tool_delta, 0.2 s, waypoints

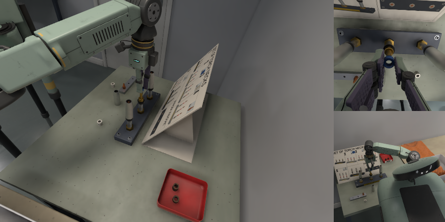R -42 367 471, 0 100 0, -28 0 -96, 17. Base. Camera 526, 10 71 70, 99 -14 0

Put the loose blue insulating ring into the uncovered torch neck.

R500500506500500500496 B500500500
